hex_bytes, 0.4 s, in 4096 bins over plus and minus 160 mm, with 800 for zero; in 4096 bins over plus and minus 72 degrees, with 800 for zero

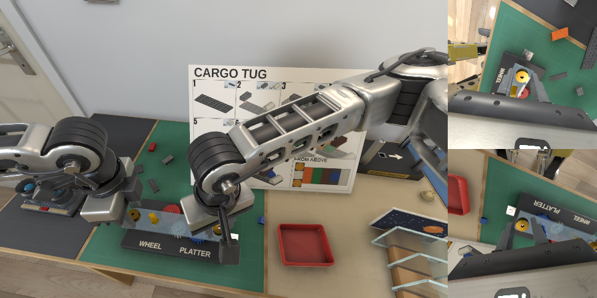R -9 401 154, 0 100 0, -91 0 -42, 34. L -194 400 182, 0 100 0, -6 0 100, 34. Base. Camera 1263, 0 74 68, 100 0 0

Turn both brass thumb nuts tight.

8058008017FE7FF9DFF5A8008008007FF8029F8F5C800800800
